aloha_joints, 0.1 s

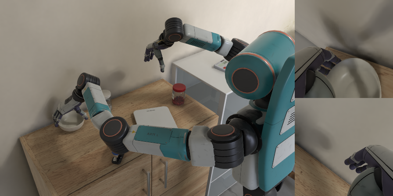R joints 99 17 -66 89 55 -99 61, 623 9 1033, 0 0 -100, 100 0 0, 93, tips 15 -10 122, 21 103 119, 4 105 123, -13 105 119, -28 101 98. L joints 81 35 -62 56 33 -88 76, 723 400 840, 0 0 -100, -47 -88 0, 93, tips 15 23 115, 21 -110 116, 4 -107 122, -12 -103 119, -28 -100 99. Torso joints 285. Camera -284 720 1670, 65 -48 -58, -60 -80 -1
[1.416, 0.616, -1.086, 0.969, 0.569, -1.531, 1.325, 1.00, 0.015, 0.023, 0.115, 0.021, -0.110, 0.116, 0.004, -0.107, 0.122, -0.012, -0.103, 0.119, -0.028, -0.100, 0.099, 1.724, 0.301, -1.160, 1.545, 0.960, -1.719, 1.071, 1.00, 0.015, -0.010, 0.122, 0.021, 0.103, 0.119, 0.004, 0.105, 0.123, -0.013, 0.105, 0.119, -0.028, 0.101, 0.098, 0.285]

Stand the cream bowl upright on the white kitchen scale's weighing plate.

[1.417, 0.614, -1.086, 0.961, 0.570, -1.528, 1.323, 1.00, 0.016, 0.010, 0.120, 0.021, -0.102, 0.119, 0.004, -0.104, 0.122, -0.012, -0.102, 0.119, -0.028, -0.100, 0.099, 1.724, 0.297, -1.160, 1.534, 0.959, -1.715, 1.065, 1.00, 0.015, -0.010, 0.122, 0.021, 0.103, 0.119, 0.004, 0.105, 0.123, -0.013, 0.105, 0.119, -0.028, 0.101, 0.098, 0.285]
